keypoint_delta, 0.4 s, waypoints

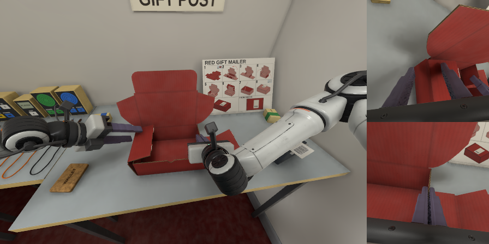R 66 374 343, -9 51 85, 99 1 10, 2. L -196 345 336, 51 62 60, 73 -68 8, 59. Base. Head -9 40. Camera 431, 0 64 76, 100 0 0

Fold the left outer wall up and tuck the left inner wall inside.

R499504501495504497504504499 L568500493434547523416492520 B500500500
